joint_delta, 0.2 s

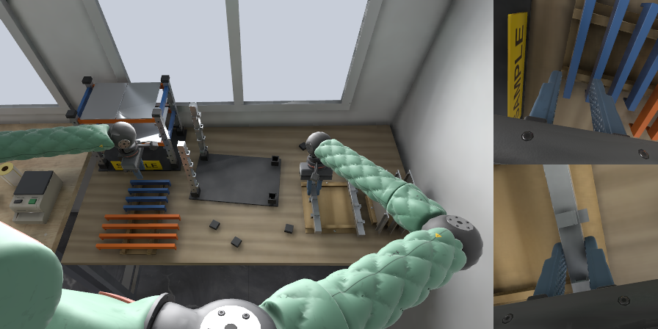R joints 58 55 -82 89 80 -86 28, 710 -431 55, -30 -3 -95, -10 99 0, 22. L joints 70 49 -96 106 -110 74 -23, 703 224 110, 0 0 -100, -99 -10 0, 32. Torso joints 912. Base. Camera 51 -285 1107, 58 9 -81, 11 -99 -3

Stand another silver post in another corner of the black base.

R506516514536484515524479 B500500500
